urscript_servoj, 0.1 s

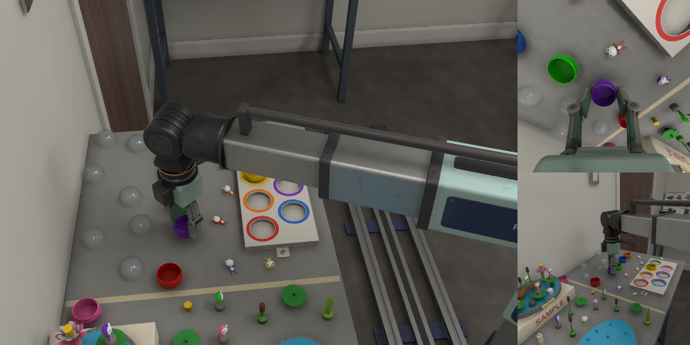R joints 67 87 123 132 0 -87 -66, 327 -658 44, 0 0 -100, 2 100 0, 43. Torso joints 624. Base. Camera 720 -101 861, -51 -48 -72, -68 73 0
servoj([1.1714, 1.5106, 0.123, 0.132, -0.0012, -1.5122, -1.1528])
rq_move(140)
set_torso([0.624])
set_base([0.000, 0.000, 0.0000])

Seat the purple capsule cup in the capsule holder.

servoj([1.2434, 1.5301, 0.104, 0.113, -0.0011, -1.5322, -1.2253])
rq_move(156)
